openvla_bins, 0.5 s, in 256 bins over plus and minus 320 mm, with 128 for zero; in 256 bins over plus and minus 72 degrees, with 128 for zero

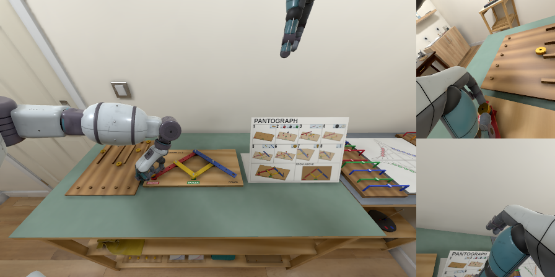R 209 -242 363, 0 78 63, 45 -56 69, 119, tips 21 -14 152, 30 130 154, 6 130 155. L -248 171 632, 0 76 65, 71 -45 54, 9, tips 25 -37 132, 27 -77 135, 9 -55 79. Base. Camera 571, 0 -77 -63

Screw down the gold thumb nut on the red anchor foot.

128 128 128 128 128 128 255 128 128 128 128 128 128 128 128 128 128 127 127 128 108 111 26 128 130 128 128 126 128 128 128 128 128 128 128
